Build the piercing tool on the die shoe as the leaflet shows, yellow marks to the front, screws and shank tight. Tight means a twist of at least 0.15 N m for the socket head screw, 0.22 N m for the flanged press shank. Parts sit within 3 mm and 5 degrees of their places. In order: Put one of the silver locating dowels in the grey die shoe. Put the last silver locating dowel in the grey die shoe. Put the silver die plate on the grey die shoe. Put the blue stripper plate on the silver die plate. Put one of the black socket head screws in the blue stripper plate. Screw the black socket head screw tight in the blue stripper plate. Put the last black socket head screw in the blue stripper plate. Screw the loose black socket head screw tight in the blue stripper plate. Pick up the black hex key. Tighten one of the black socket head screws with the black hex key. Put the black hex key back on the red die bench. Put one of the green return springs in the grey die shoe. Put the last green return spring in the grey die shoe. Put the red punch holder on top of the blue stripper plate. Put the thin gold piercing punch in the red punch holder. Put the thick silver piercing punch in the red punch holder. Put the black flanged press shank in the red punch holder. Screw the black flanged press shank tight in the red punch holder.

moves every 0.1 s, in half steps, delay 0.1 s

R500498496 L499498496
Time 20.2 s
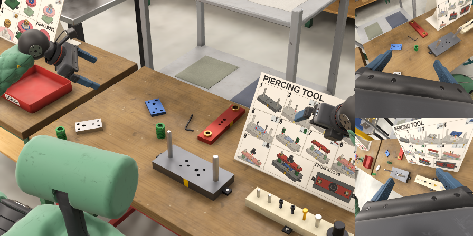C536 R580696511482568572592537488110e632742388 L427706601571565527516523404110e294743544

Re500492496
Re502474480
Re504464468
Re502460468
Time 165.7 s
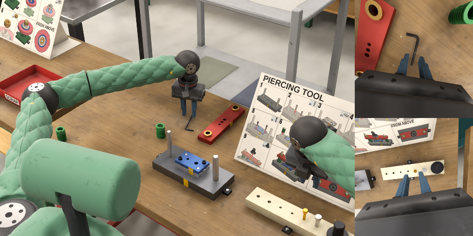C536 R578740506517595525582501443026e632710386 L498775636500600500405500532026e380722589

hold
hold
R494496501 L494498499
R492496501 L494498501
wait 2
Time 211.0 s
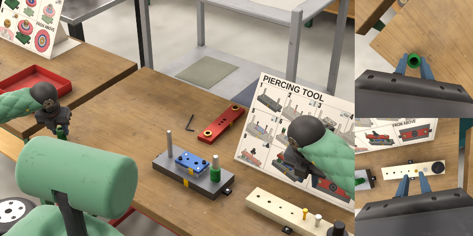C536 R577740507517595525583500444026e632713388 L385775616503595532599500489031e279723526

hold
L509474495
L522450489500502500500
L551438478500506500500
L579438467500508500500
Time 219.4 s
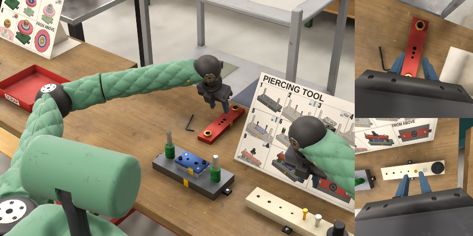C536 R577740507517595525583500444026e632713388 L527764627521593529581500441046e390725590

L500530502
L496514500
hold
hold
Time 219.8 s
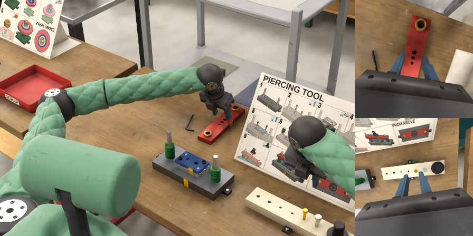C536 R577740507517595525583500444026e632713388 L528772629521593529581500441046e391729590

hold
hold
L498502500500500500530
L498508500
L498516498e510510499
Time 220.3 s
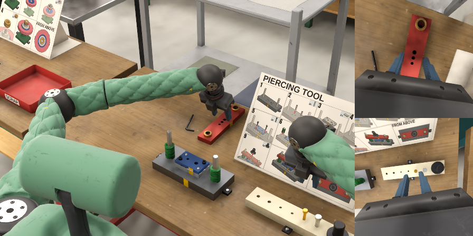C536 R577740507517595525583500444026e632713388 L528772629521593529581500441061e391729590

L498520498e508512499
L498524500e510514499
L498526500
L498520500
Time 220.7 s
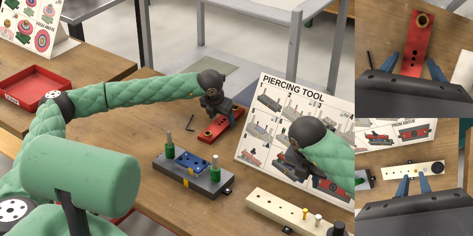C536 R577740507517595525583500444026e632713388 L528778629521593529581500441076e391730590

L498514498
hold
hold
hold
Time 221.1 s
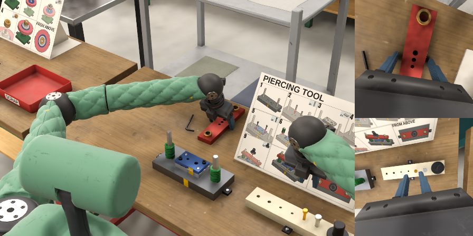C536 R577740507517595525583500444026e632713388 L528780629521593529581500441076e391732590

L498498500500500500468
hold
hold
hold
hold
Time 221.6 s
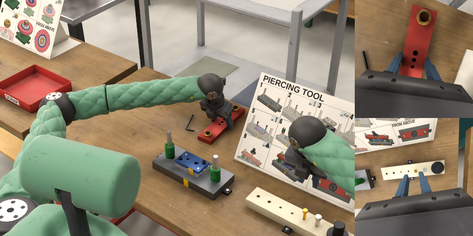C536 R577740507517595525583500444026e632713388 L528781629521593529581500441056e392732590

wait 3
L494472497500502498500
L487446490500508498500
L469418474500526498500
L449404453500546500500
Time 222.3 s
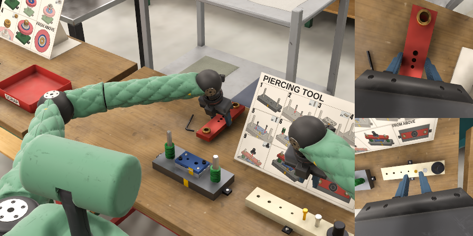C536 R577740507517595525583500444026e632713388 L527775628523593528578500437056e390731590

L435406440500560500500
L432418431500566500500
L433426423500568500500
L439432420500566500500e441486491
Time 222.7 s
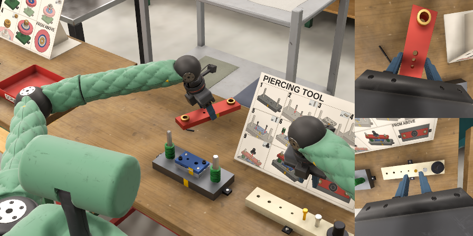C536 R577740506517595525583500444026e632713387 L514758615532593516543500410056e374725589

Re501506510 L445436411500568500500e451488490
L452438403498570500500e463492491
L462444399498568500500e480498496
Re501498508 L471446392500568500500e494496499
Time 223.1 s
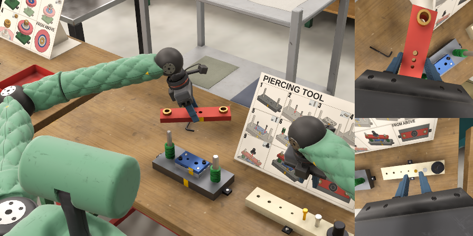C536 R577740507517595525583500444026e632713387 L503746596536593498494500400056e362722586

L482458389500566500500e510498501
L490468386500566500500e521502507
L496486401498556500500e525512507
L498502419498544500500e525512507
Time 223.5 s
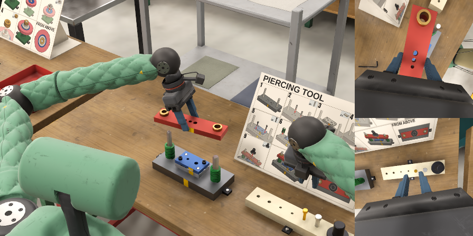C536 R577739507517595525583500444026e632714388 L500739573531594482449500414056e361722586

L496524449498526500500e518522504
L499526476e508518503
L497518494
L496504498500500500500
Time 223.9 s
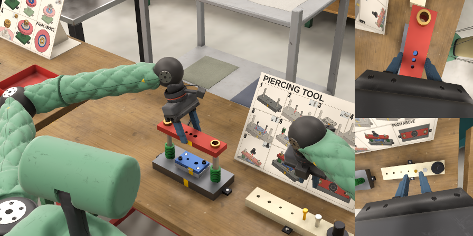C536 R577740507517595525583500444026e632713388 L500745564528593477436500423056e363724586

L498492500
hold
hold
hold
L498498500
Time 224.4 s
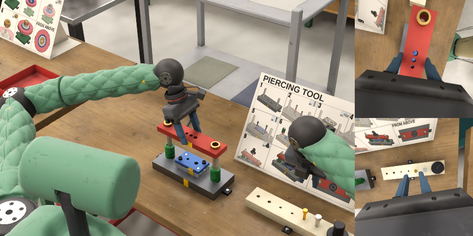C536 R577740507517595525583500444026e632713388 L500745564527593477436500423056e363724586

L498502498
L496502498
L496502500
L498504500
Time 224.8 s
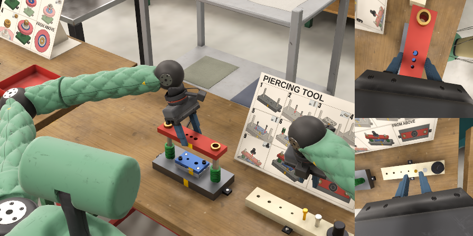C536 R577740507517595525583500444026e632713388 L500746564527593477436500423056e363725586

L498506500
L498508500
L496508500
L496506500
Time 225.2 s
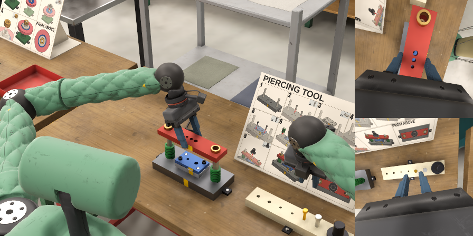C536 R577740507517595525583500444026e632713388 L500749564527593477436500423056e363726586

hold
L496494500
hold
L496494500
L496506500
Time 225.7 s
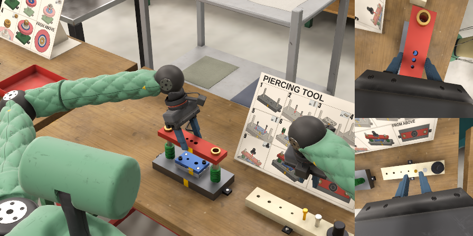C536 R577740507517595525583500444026e632713388 L500750564528593477436500423056e362727586

L496518500500500498500
L496526500
L496526501498500498500
L496526501
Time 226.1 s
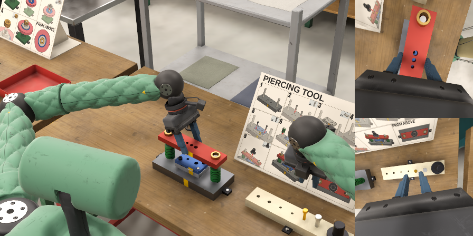C536 R577740507517595525583500444026e632713388 L500755564528593477436500423056e361729586

L496522500
L496514500
L496506500
hold
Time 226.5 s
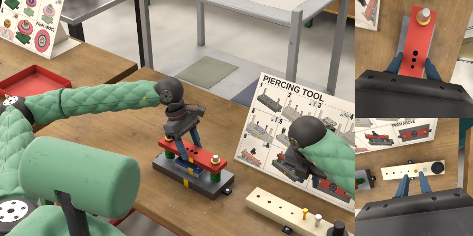C536 R577740507517595525583500444026e632713388 L500760564529593476436500423056e361732586

L496496500500500500500
hold
hold
R498518500491494505497 L496500500500500500514
R498540500483488510500 L496500500500500500512
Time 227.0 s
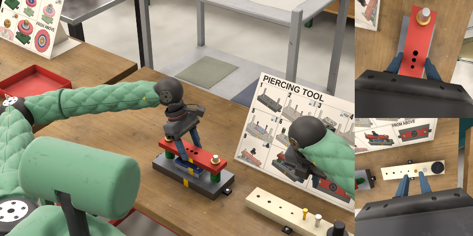C536 R577740507516595525583500444026e632713388 L500760564529593476436500423056e360733586

R498554500476484515500
R498554500474484515500 L498494500
R496558500474484513500 L498472500
R496554500476486511500e500518530 L494446499500496500500e510476501
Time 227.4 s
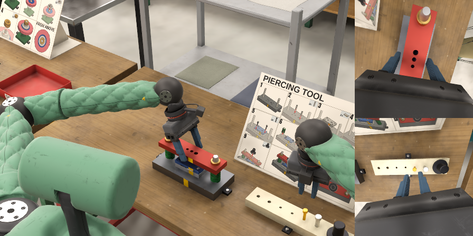C536 R577752507504600509589500454023e633717391 L500760564529593476436500423068e360733586

R498546498485492506500e502514520 L473424505500478500500e482462496
R499536496 L446416511502458502500e449456488
R496518498500498500500 L415434520502434502500e417464474
R496504500 L394454525502416502500e396472461
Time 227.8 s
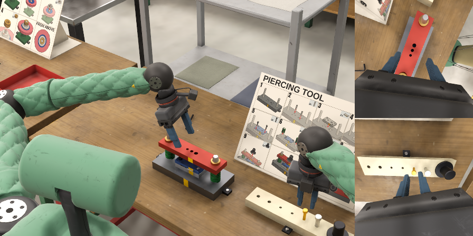C536 R577762506500600500591500459023e633720394 L493745566533593483454500411068e354725584

L383472532500408504500e387480454
R498498500 L381484534500406504500e394484449
Re497504510 L383492532500408504500e405488450
L383494530500408504500e414496449
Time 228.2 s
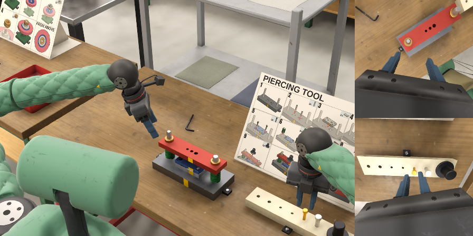C536 R577762507500600500591500459023e633721394 L469741573534594507519500402068e331719574

L383490530498408504500e424492450
L383498530497408506500e431496453
L383498532497408506500
L385498530498412504500
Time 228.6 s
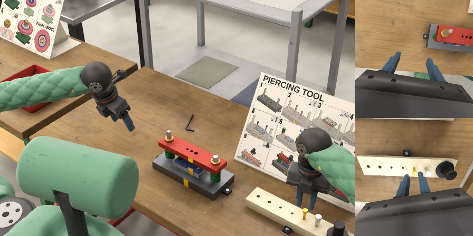C536 R577762507500600500591500459023e633721394 L444740580521595524576500435068e312717562

L398498526498428502500
L413498521498446502500
L434496516498468502500
L454496512498484502500
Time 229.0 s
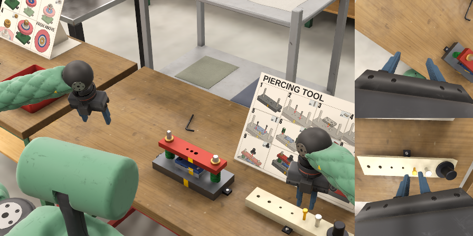C536 R577762507500600500591500459023e633721394 L424740585508595529597499477068e300719552

L475496507
hold
hold
hold
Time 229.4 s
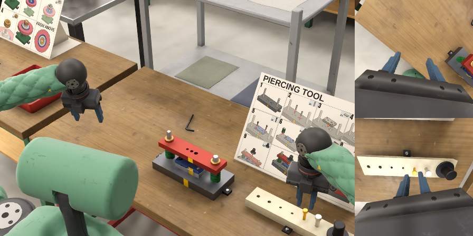C536 R577762507500600500591500459023e633721394 L419740587506596529598499482068e296719548

L500496496
hold
R502498496 L503494494
hold
R502498496
hold
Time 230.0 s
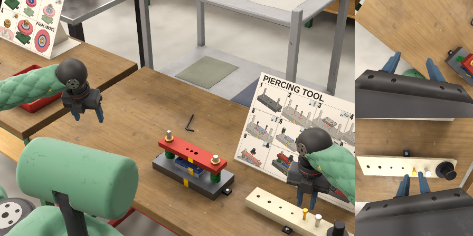C536 R577762507500600500591500459023e633721394 L419739586506596529598500482068e296719548

hold
R500508498
R500516498
R500520496
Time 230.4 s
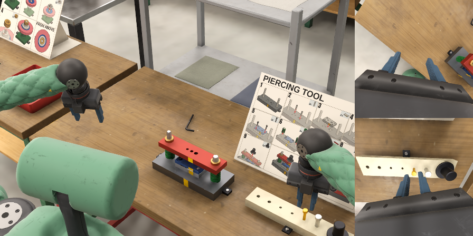C536 R577763507500600500591500459023e633722394 L419739586506596529598500482068e296719548

R500518496
R500514498
R500508498
hold
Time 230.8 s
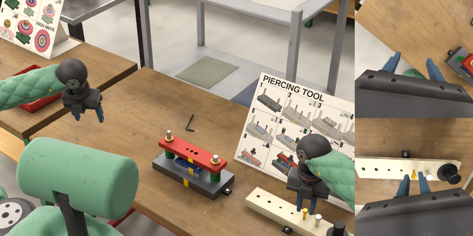C536 R577767507500600500591500459023e633723394 L419739586506596529598500482068e296719548

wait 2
R500498498500502500477
hold
R498498498500500500500
hold
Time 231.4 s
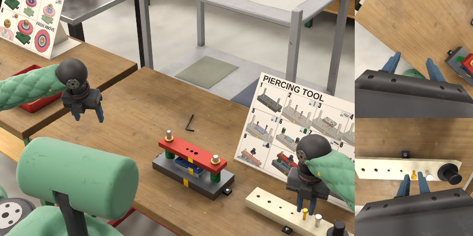C536 R577767507500600500591500458013e633723394 L419740586506596529598500482068e296719548

R500498496
hold
hold
R500498498
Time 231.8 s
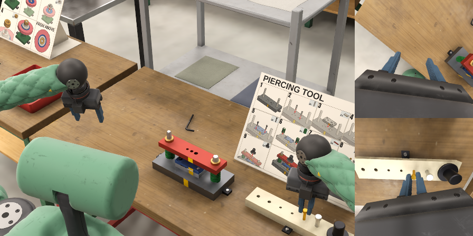C536 R577767506500600500591500459012e633724394 L419740586506596529598500482068e296719548

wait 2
R500474498e499484510
R496446500
R478424513500498500500
R456424529500496500500
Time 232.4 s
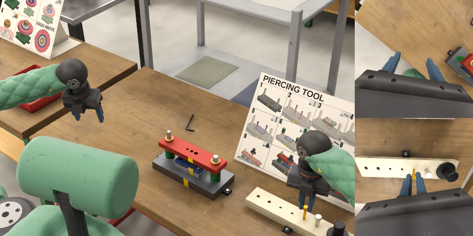C536 R577762507500600500591500459012e633720394 L419739586506596529598500482068e296719548

R438430545500494500500
R427440553500492500500
R420448557500492500500e480470610
R418452558502492500500e477470608
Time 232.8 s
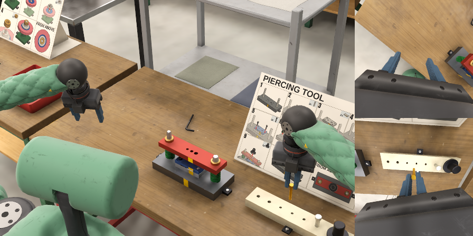C536 R566748515500600500593500463012e631715410 L419740586506596529598500482068e296719548

R416458556502492500500e473474605
R416462556500492500500e469480607
R416466560500492500500e462478608
R416468562502492500500
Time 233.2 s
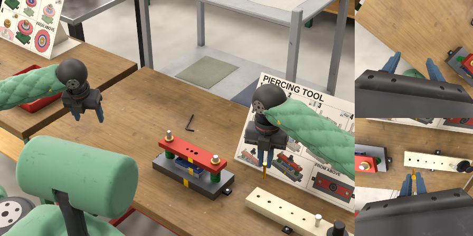C536 R548740528500600500595500468012e626708431 L419740586506596529598500482068e296719548

R416472558502492502500
R414474560500492502500
R416478560500492500500
R414482562502492500500
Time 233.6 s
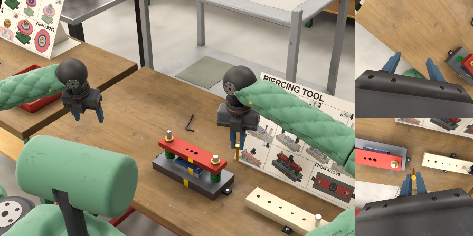C536 R530734541500600500596500473012e616704453 L419740586506596529598500482068e296719548

R414486562502492500500
R414492560502492500500e432488590
R412500560502492500500
R418510556502494500500
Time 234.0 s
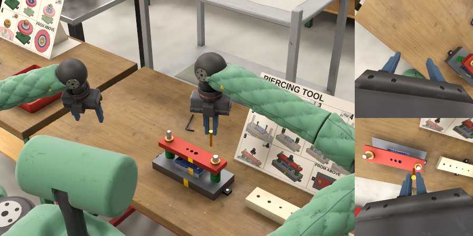C536 R512732555500600500598500479012e604700472 L419740586506596529598500482068e296719549

R432528548500494500500
R449540536
R476542517502498500500
R492536503
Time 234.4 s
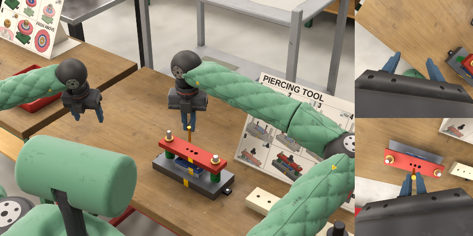C536 R497737566501600499599499483012e592701485 L419740587506596529598500482068e297719549

R500520496
R500504496
hold
hold
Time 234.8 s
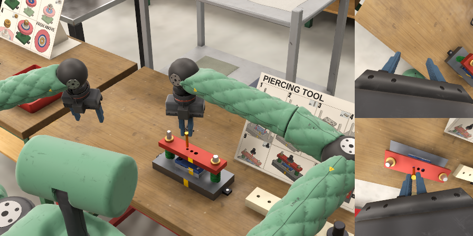C536 R496743567500600500599500483012e592704486 L419739586506596529598500482068e297719549

R500502498
R500506498
R500506498
hold
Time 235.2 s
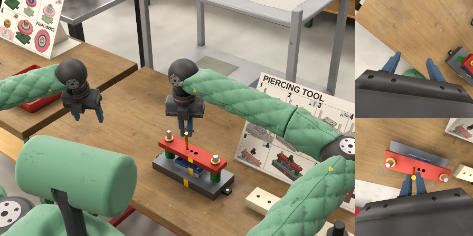C536 R496744567500600500599500484012e592705486 L419740586506596529598500482068e297719549

R500500496
hold
hold
hold
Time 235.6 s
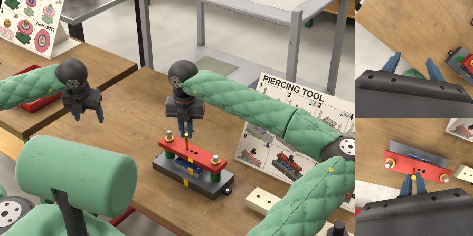C536 R496744567500600500599500483012e592705486 L419740586506596529598500482068e297719549

R502498498
R502500498
R500502496
R500502496
R500504496
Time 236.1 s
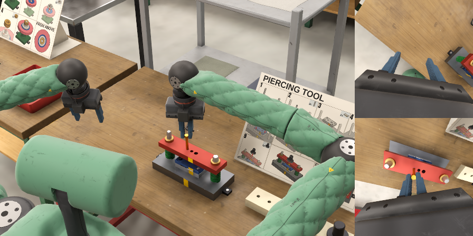C536 R496745567500600500599500483012e592705486 L419740586506596529598500482068e297719549

R500504498
R500502498
hold
R500498496
hold
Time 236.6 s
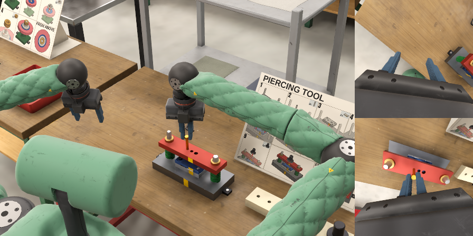C536 R496746567501600500599499483012e592706486 L419740586506596529598500482068e297719549

R500500498
R500514498500500502500
R500528498502500502500
R500536496
R500532496502500502500
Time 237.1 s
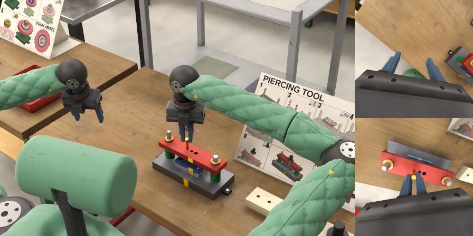C536 R496750567500600500599500483012e593708486 L419740586506596529598500482068e297719549

R500520498
R500510498
R500506498
R499506496
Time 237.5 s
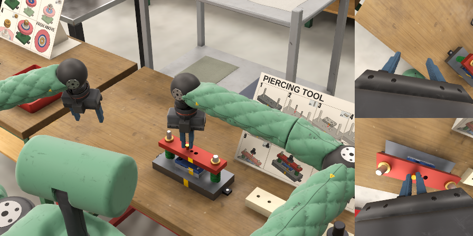C536 R496755567499600501599501483012e593711486 L419740586506596529598500482068e297719549

hold
R500500498
hold
hold
